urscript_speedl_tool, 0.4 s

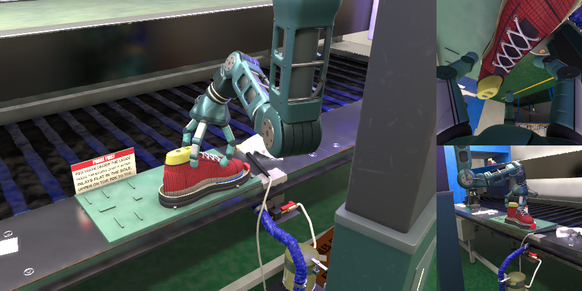R -42 488 897, -20 94 -28, 68 -8 -73, 102, tips 0 -68 153, 48 28 152, -47 27 153. Base. Camera 1400, 0 45 89, 100 0 0

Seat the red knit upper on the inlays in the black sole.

speedl(in_tool([-0.019, 0.011, -0.124, 0.14, 0.25, -0.42]), a=5)
rq_move(41)
set_thumb([0.000, 0.000, 0.002])
set_index([0.008, 0.005, 0.002])
set_middle([-0.011, 0.005, 0.003])
set_base([0.000, 0.000, 0.000])
